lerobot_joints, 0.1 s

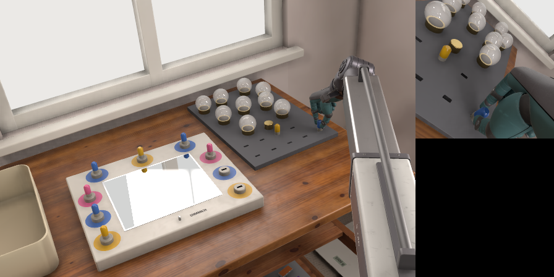R joints 61 90 309 25 -61 -44, 539 -722 821, 0 0 -100, 92 -39 0, 0, tips 16 39 122, 15 65 123, 7 34 78, -8 28 68, -16 30 58. Torso joints 526. Base. Camera -5 374 1566, 57 -62 -54, -78 -62 -10
{"j1.pos": 61.1, "j2.pos": 89.7, "j3.pos": 309.2, "j4.pos": 24.9, "j5.pos": -61.3, "j6.pos": -44.4, "grip.pos": 0, "thumb_x.pos": 15.7, "thumb_y.pos": 39.5, "thumb_z.pos": 121.9, "index_x.pos": 15.4, "index_y.pos": 64.7, "index_z.pos": 122.6, "middle_x.pos": 6.9, "middle_y.pos": 33.8, "middle_z.pos": 78.0, "ring_x.pos": -8.4, "ring_y.pos": 28.3, "ring_z.pos": 67.7, "little_x.pos": -16.4, "little_y.pos": 30.0, "little_z.pos": 58.3, "t1.pos": 525.9, "forward.pos": 0.0, "left.pos": 0.0, "turn_left.pos": 0.0}

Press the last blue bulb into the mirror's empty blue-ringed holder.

{"j1.pos": 61.0, "j2.pos": 90.0, "j3.pos": 309.1, "j4.pos": 24.9, "j5.pos": -61.5, "j6.pos": -44.3, "grip.pos": 0, "thumb_x.pos": 17.4, "thumb_y.pos": 53.6, "thumb_z.pos": 116.0, "index_x.pos": 17.2, "index_y.pos": 54.7, "index_z.pos": 120.7, "middle_x.pos": 6.9, "middle_y.pos": 32.7, "middle_z.pos": 74.0, "ring_x.pos": -8.5, "ring_y.pos": 28.5, "ring_z.pos": 64.6, "little_x.pos": -16.5, "little_y.pos": 31.1, "little_z.pos": 57.4, "t1.pos": 525.9, "forward.pos": 0.0, "left.pos": 0.0, "turn_left.pos": 0.0}
